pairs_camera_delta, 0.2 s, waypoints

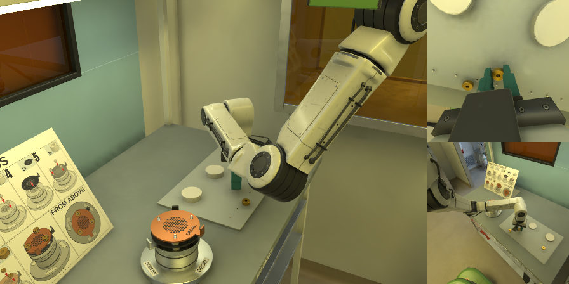R 67 119 1205, -1 89 46, 0 -46 89, 22. Base. Camera 688, 0 -89 -45

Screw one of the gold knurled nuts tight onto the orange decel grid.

position x=-4 y=-29 z=-25 rotation rx=+0.0 ry=-2.5 rz=-1.3 grip=-6 | base forward=+0 left=+0 turn_left=+0.0
